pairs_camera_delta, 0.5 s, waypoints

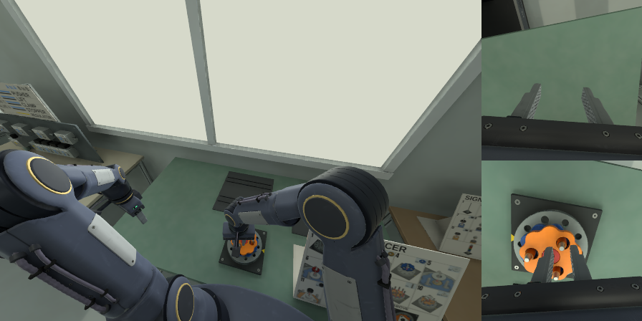R -7 324 638, 0 75 66, -100 0 0, 24. L -405 220 633, 0 76 65, -87 -32 37, 60. Base. Camera 762, 0 -76 -65

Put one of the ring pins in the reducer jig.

R: position x=+26 y=-46 z=-6 rotation rx=+0.7 ry=+1.0 rz=+0.9 grip=+4 | L: position x=+0 y=+0 z=+0 | base forward=+0 left=+0 turn_left=+0.0
